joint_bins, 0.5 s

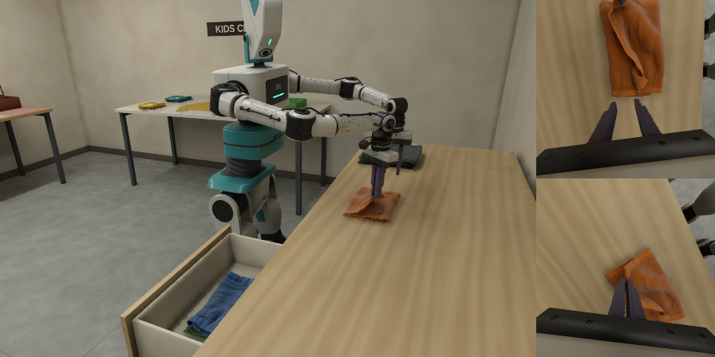R joints 80 15 -87 64 82 -87 0, 555 -85 894, -2 0 -100, -76 65 1, 5. L joints 84 20 -91 65 -94 84 -45, 573 134 907, 0 0 -100, -100 -1 0, 40. Torso joints 402. Base. Camera 740 -1341 1436, -41 84 -36, 91 42 -3

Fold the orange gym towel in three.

118 111 127 85 123 140 112 11 128 128 128 128 128 128 128 80 128 128 128 128
